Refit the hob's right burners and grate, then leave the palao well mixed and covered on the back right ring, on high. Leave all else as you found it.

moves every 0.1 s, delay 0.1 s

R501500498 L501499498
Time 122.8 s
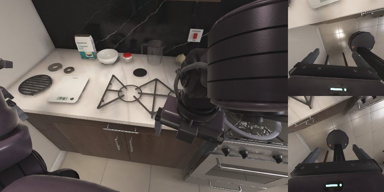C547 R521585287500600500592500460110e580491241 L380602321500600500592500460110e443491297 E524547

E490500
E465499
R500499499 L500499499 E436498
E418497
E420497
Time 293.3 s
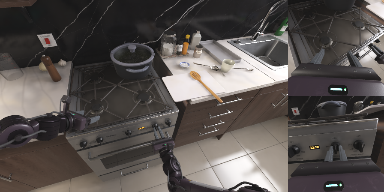C546 R514674352472500596596500528009e578620258 L435632345526566571594500465076e368556244 E500546

hold
hold
hold
R503499499502500494500
R503499499504500487500
R503499499507500480500
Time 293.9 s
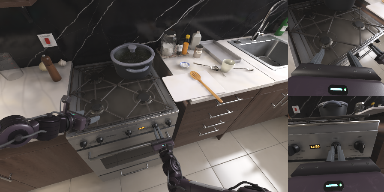C546 R514674352471500596595486528009e578620258 L435632345526566571594500465076e368556244 E500546

R503499500509500473500
R503499500510500468500
R503499500511500465500e499496511
R503499500511500464500
R503499500511500464500
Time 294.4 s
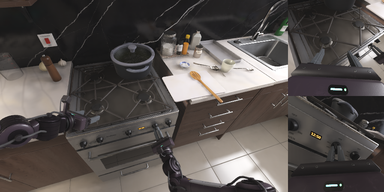C546 R514674352471501596571433522009e578618262 L435632345526566571594500465076e368556244 E500546

R503498500511500464500
R504498500511500464500
R504498500511500465500e498495511
R504498500510500468500
R504498500508500475500
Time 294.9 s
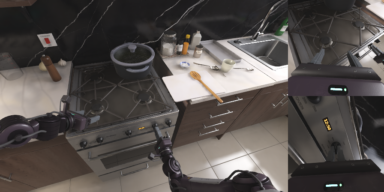C546 R514674352472501596510401504009e577616267 L435632345526566571594500465076e368556244 E500546

R504498500506500482500
R504498500504500490500
hold
hold
R501499499500500500500
hold
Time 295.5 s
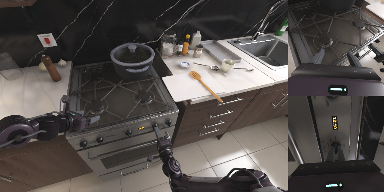C546 R514674352472501596498400500009e576616268 L435632345526566571594500465076e368556244 E500546

hold
hold
R501499499500500500525
hold
hold
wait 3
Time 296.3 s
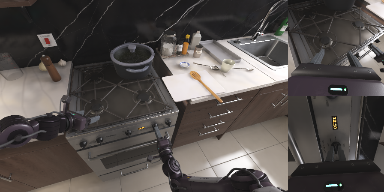C546 R514674352472501596498400500027e576616268 L435632345526566571594500465076e368556244 E500546

hold
R503499496
R506498492501500500500
R508498485
R508499477
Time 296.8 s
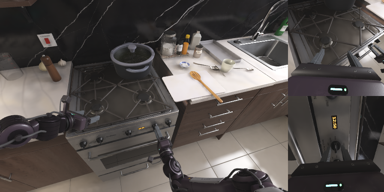C546 R516674350472500596498400499034e578616266 L435632345526566571594500465076e368556244 E500546

R508499473
R508500473e511502486
R506500480e509503485
R504499487e505502489
R503499493e503501495
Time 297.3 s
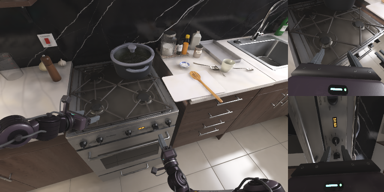C546 R519674338471500596498400500034e584617260 L435631345526566571594500465076e368556244 E500546

Re500501499
hold
hold
R500499499
hold
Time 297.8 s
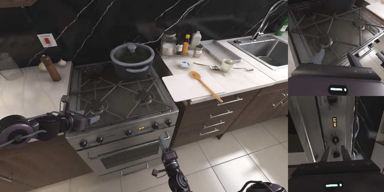C546 R519673337472500596498400499034e584617259 L435631345526566571594500465076e368556244 E500546

hold
hold
hold
hold
hold
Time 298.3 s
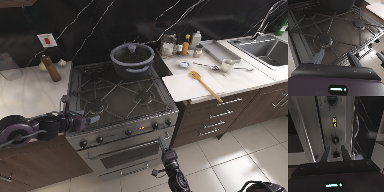C546 R519673337471500596498400499034e584617259 L435632345526566571594500465076e368556244 E500546

done
